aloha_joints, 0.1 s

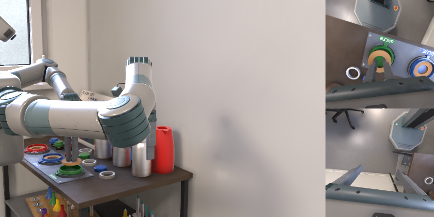R joints 107 76 -83 132 -71 104 -122, 397 -390 259, 0 0 -100, 0 100 0, 128. L joints 101 41 -114 139 82 -72 125, 404 173 70, 0 -1 -100, -46 89 -1, 22. Torso joints 630. Base. Camera -243 -1421 626, 57 80 -19, 82 -58 2
[1.757, 0.712, -1.997, 2.420, 1.433, -1.256, 2.175, 0.17, 1.859, 1.330, -1.450, 2.300, -1.247, 1.821, -2.127, 1.00, 0.630, 0.000, 0.000, 0.000]

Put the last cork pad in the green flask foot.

[1.744, 0.722, -2.010, 2.435, 1.402, -1.262, 2.188, 0.19, 1.859, 1.329, -1.450, 2.300, -1.248, 1.821, -2.127, 1.00, 0.630, 0.000, 0.000, 0.000]
